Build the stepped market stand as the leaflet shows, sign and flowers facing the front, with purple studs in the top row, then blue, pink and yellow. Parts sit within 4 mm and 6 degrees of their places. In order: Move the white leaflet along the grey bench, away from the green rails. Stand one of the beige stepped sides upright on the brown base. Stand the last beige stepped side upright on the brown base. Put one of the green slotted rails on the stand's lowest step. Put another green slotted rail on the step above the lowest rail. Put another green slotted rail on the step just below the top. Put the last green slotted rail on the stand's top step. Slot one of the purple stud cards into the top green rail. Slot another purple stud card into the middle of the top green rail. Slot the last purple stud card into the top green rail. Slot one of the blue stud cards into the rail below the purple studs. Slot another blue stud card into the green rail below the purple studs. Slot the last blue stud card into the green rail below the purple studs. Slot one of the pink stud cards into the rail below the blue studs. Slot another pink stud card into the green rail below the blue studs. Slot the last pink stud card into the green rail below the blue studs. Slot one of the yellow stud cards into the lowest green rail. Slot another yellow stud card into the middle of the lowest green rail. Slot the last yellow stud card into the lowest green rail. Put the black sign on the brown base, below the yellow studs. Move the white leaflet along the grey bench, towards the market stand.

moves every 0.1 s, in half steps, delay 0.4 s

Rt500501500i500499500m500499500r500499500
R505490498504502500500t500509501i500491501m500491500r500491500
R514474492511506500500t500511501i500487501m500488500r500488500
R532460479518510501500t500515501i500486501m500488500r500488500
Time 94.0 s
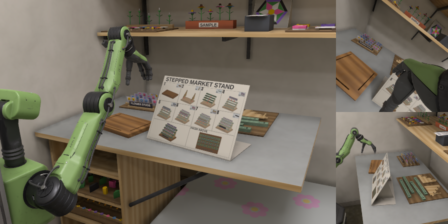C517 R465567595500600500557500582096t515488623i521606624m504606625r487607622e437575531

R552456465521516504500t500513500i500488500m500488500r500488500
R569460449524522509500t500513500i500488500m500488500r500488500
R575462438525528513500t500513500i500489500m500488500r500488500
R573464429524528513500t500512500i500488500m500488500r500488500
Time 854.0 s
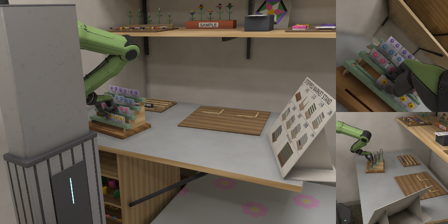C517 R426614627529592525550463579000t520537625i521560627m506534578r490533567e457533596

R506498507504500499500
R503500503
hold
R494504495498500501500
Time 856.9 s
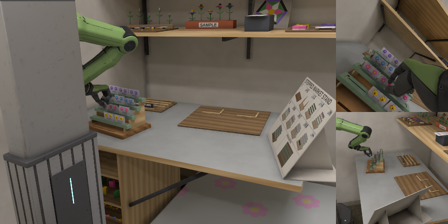C517 R424599626531590530548458577000t520537625i521560627m506534578r490533567e455523599

R500452500e499456502
R500454500e500456500
R501452502e499456502
R502452501e499456502
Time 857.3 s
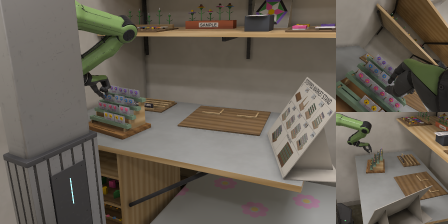C517 R423588626532590531548457576000t520537625i521560627m506534578r490533567e455513599

R502458501e500458500
R502468499e503464495
R500482500e503478497
hold
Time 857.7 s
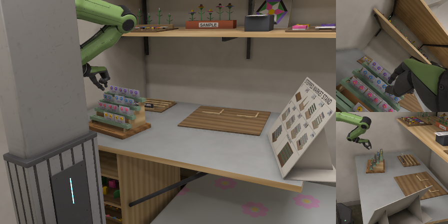C517 R423578626532590531548457577000t520537625i521560627m506534578r490533567e455503599

hold
R520502504502504491500
R547504511502510480500
R571506512502514472500
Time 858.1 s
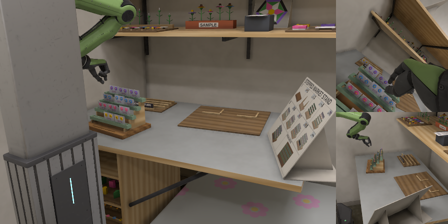C517 R424571626531590530548458577000t520537625i521560627m506534578r490533567e455495599

R589506513503516468500
R607506514504518465500
R616508517505520467500
R621510520508522472500
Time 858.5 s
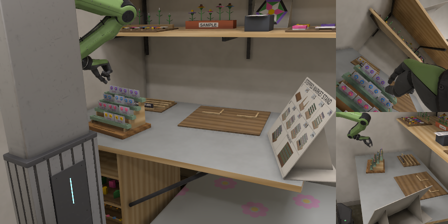C517 R429572627538588529548454575000t520537625i521560627m506534578r490533567e456496598

R619510521512522478500
R599506516509520483500
R574506509507516489500
R548504506507510494500
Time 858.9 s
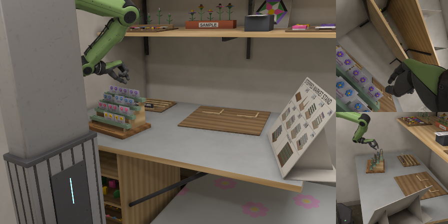C517 R452573631562574525545441567000t520537625i521560627m506534578r490533567e459497594

R530500502505508496500
R513500500501504498500
hold
hold
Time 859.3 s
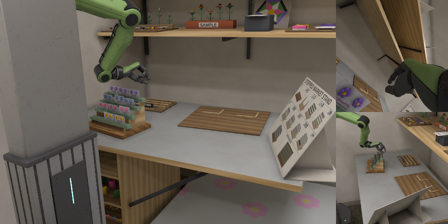C517 R475575634575564519545431556000t520537625i521560627m506534578r490533567e461500590

hold
hold
B501500497
B503500490
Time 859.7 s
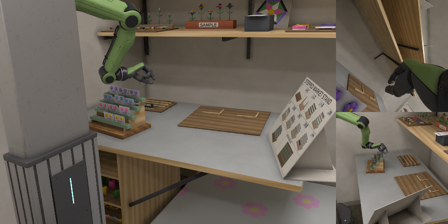C517 R479575634577562517546429553000t520537625i521560627m506534578r490533567e461501589

B506500479
R500500500 B509500467
R502500499 B512499456
B514499446
R501500497 B517499438
B519499431
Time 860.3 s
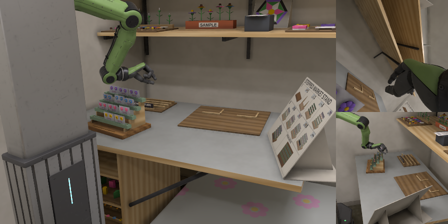C517 R481575633577562515547429552000t520537625i521560627m506534578r490533567e462501588

B521498423
R500500500 B522498418
R502500499 B523498416
B523498414
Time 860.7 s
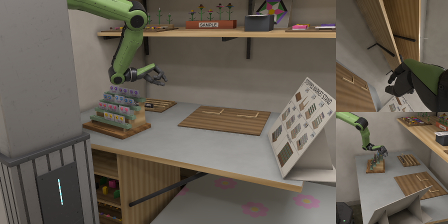C517 R495575621578562504554429545000t520537625i521560627m506534578r490533567e470501579

B523497414
B523497417
B522498422
B521498427
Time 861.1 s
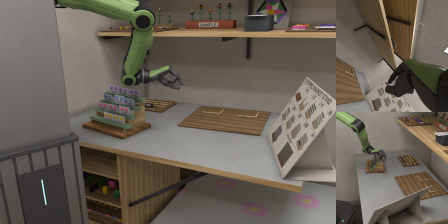C517 R512575600577562487562429532000t520537625i521560627m506534578r490533567e478501565

B519498433
B517498441
B514498450
R499498502 B512498460
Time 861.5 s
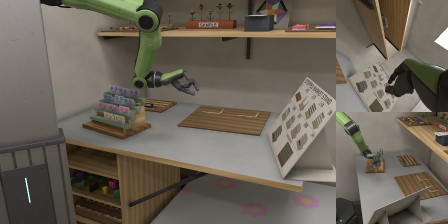C517 R526575573572562469568429516000t520537625i521560627m506534578r490533567e484501547

B509499472
B506499483
R498498504
B500499503
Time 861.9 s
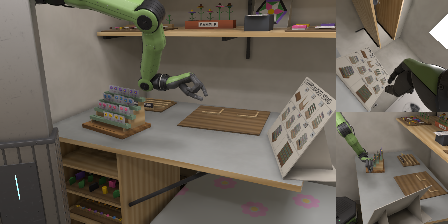C517 R531575551565562456570429504000t520537625i521560627m506534578r490533567e486501533

B500499513
B500499523
R498500504 B500499533
B500499541
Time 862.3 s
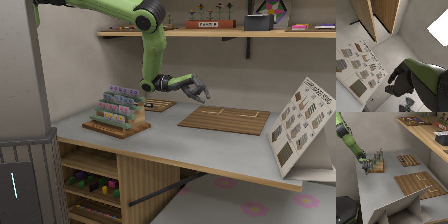C517 R532575544563562452570429499000t520537625i521560627m506534578r490533567e486501529

B500499549
R500498500 B499499556
B499499562
R499498502 B500499567
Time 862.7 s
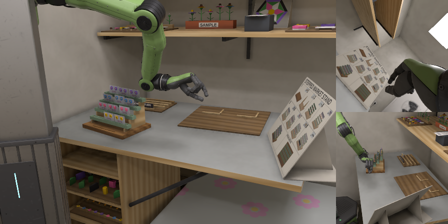C517 R531575554565562457570429504000t520537625i521560627m506534578r490533567e485501536

B500499572
B500499577
B500499579
B501499580
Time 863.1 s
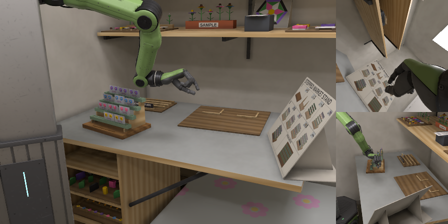C517 R524575581572562468568429515000t520537625i521560627m506534578r490533567e482501555

B500499581
B500499580
B500499577
B501499574
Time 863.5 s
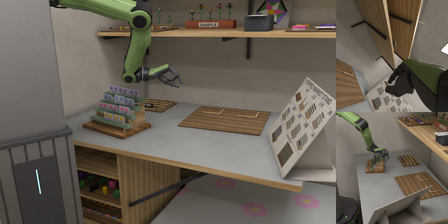C517 R507575616577562485563429530000t520537625i521560627m506534578r490533567e473501581

B501499570
B500499565
B500499559
B501499552
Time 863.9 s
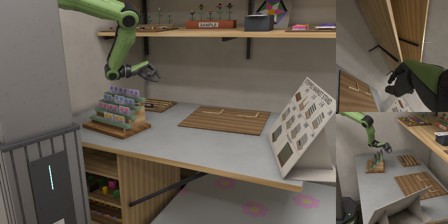C517 R482575646578562504554429545000t520537625i521560627m506534578r490533567e457501604

R501500498 B501498543
B500498535
R502500500 B500498526
B501498517
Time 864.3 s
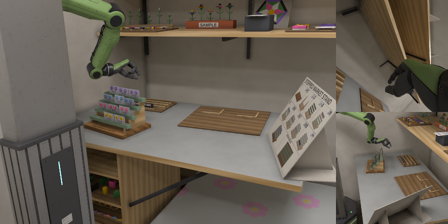C517 R455575667576562520544429555000t520537625i521560627m506534578r490533567e439501620

R504500497 B501498508
B493498502
B478498500
B465499493
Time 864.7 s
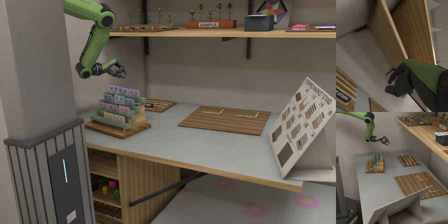C517 R439575675573562528537429559000t520537625i521560627m506534578r490533567e428501627

B461500486
B467500487
B481500489
B497500484
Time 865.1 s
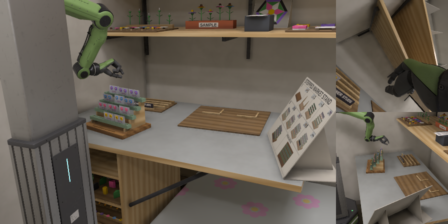C517 R436575677572562531535429561000t520537625i521560627m506534578r490533567e428501628

B507500475
R492498501 B512499464
B515499453
R509502496 B516499447
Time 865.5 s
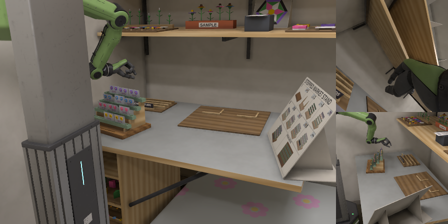C517 R455575669572562530537429560000t520537625i521560627m506534578r490533567e443501622

R504500499 B515499448
B513499455
B509500468
B504500484
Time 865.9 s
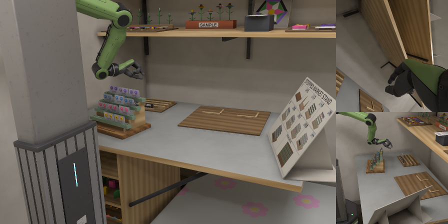C517 R467575662576562520543429555000t520537625i521560627m506534578r490533567e451501616

R500500500
hold
hold
hold
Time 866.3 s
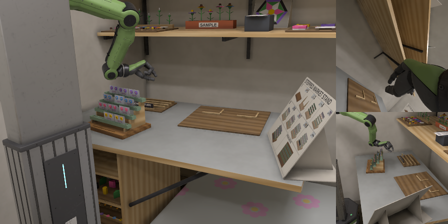C517 R480575652578562510550429549000t520537625i521560627m506534578r490533567e458501609

hold
hold
hold
hold
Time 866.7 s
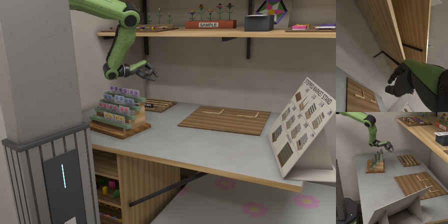C517 R481575652578562509551429548000t520537625i521560627m506534578r490533567e459501608

hold
R495496515500498500500
R489494535500496500500
R483510557496494506500
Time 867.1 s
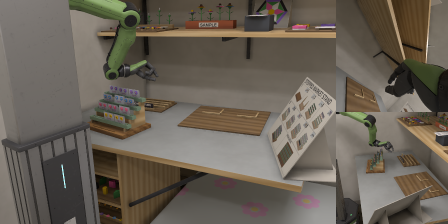C517 R481575651578562509551429548000t520537625i521560627m506534578r490533567e459501608

R477530575494494516500
R470542589491492521500
R464544595489490524500
R459540600489488524500
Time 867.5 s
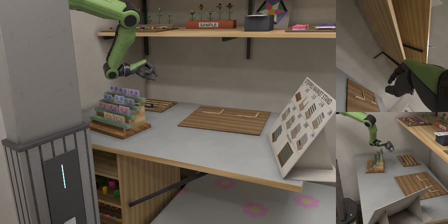C517 R481575655578562510550429549000t520537625i521560627m506534578r490533567e458501610

R454534602489484526500
R449528602491482525500
R449520602493480525500
R448510602497476523500
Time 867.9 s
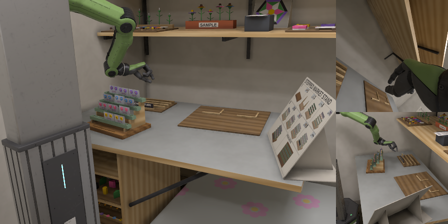C517 R474583674568573509557440556000t520537625i521560627m506534578r490533567e453507613

R445502601499474522500
R442494600500472520500
R443486596501472517500
R448478587504472516500
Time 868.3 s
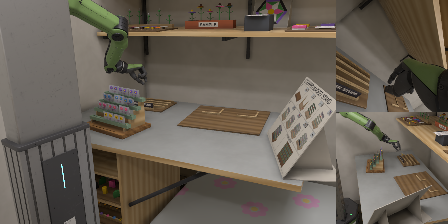C517 R463590696552585511559455567000t520537625i521560627m506534578r490533567e444515618

R455476573505476513500
R466478553506482508500
R476482536505486507500
R488490518503492503500
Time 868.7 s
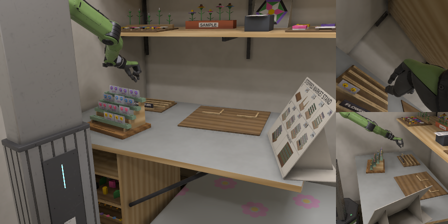C517 R451589718536592518551465579000t520537625i521560627m506534578r490533567e434519625

hold
hold
hold
hold
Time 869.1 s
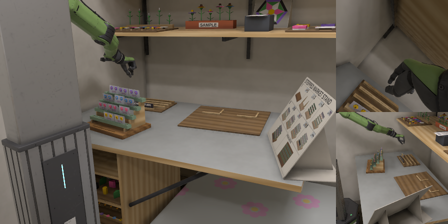C517 R442585731527593526541465584000t520537625i521560627m506534578r490533567e426519630

R500502500
R500512500e502512499
R499526498e504528498
R500540500e500540500
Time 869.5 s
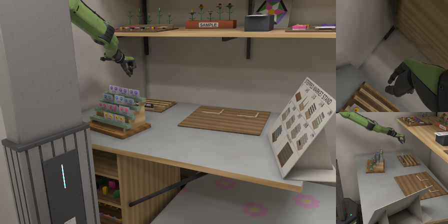C517 R442585732526593526541465584000t520537625i521560627m506534578r490533567e426519630

R499550503e493546503
R498554501e492548501
R497550499e497546499
R500546500e500544500
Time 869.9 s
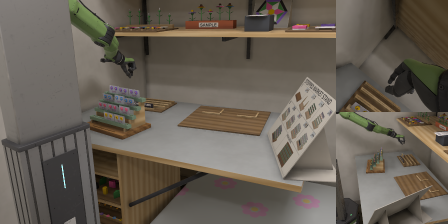C517 R442588732526593526541465584000t520537625i521560627m506534578r490533567e426522630

R500544500e498544501
R500544500e500544500
R498544501e500544500
R500546500e500544500
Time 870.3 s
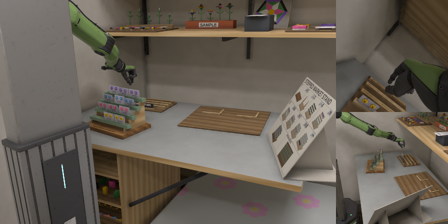C517 R442599732525593526541466585000t520537625i521560627m506534578r490533567e425533630

R500544500e500544500
R500534500e508540499
R498520501e508526499
hold
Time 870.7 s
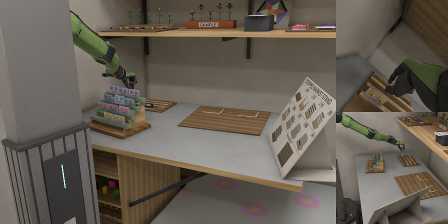C517 R442609732525593526541466585000t520537625i521560627m506534578r490533567e425543630

hold
hold
hold
hold
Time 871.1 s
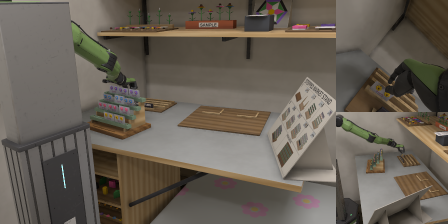C517 R442617732526593526541465584000t520537625i521560627m506534578r490533567e426551630

Ri500497499
hold
Ri500497499
hold
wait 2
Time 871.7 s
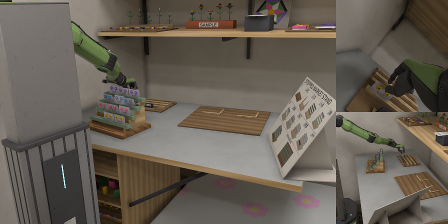C517 R442617732526593526541465584000t520537625i521560626m506534578r490533567e426551630

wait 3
R499502498
R497504497
R497510497499498503500
R499514498
R500516500496500502500
R500514500
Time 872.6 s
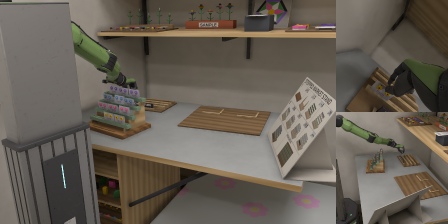C517 R442617732526593526541465584000t520537625i521557625m506534578r490533567e426551630

R497510499498500501500
hold
R499502498
hold
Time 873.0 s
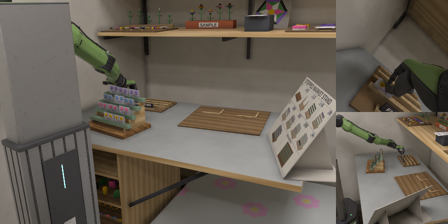C517 R441620731524594525541467585000t520537625i521557625m506534578r490533567e424552631

hold
hold
Rt501510497
hold
hold
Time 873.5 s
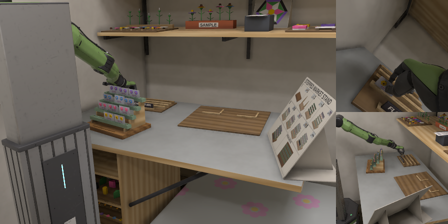C517 R441621731524594524541468585000t520537625i521557625m506534578r490533567e423553631

Rt501505498
Rt500506497i499498499
Rt501508497i499497499
Rt501508497i499495499
Rt501507497i499493499
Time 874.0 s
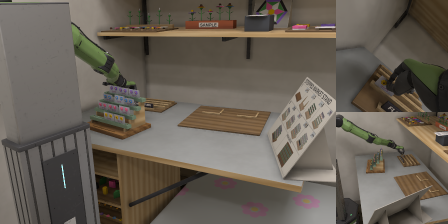C517 R441621731524594524541468585000t521544623i521558626m506534578r490533567e423553631

Ri500492498
hold
hold
R500494500
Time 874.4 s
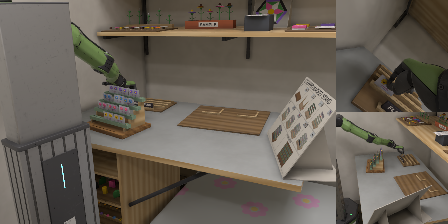C517 R441621731524594524541468585000t521547622i521559626m506534578r490533567e423553631

R500482500e502484499
R499470498e498470501
R499468498e498466501
R499480498e500480500
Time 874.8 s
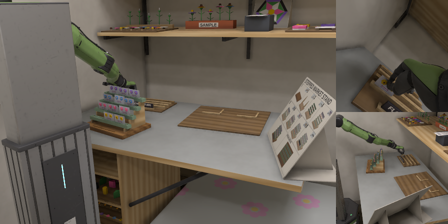C517 R441621731524594524541468585000t521547622i521558626m506534578r490533567e423553631

Re500494500
R500500500
hold
hold
